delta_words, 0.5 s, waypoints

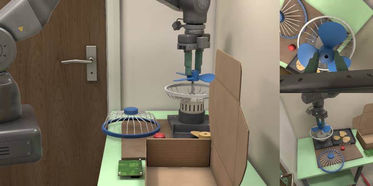R 177 214 1246, 0 100 0, 75 0 66, 36. Camera 416, 0 23 97, 100 0 0

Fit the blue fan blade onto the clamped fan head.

R right 1 down 11 close 36
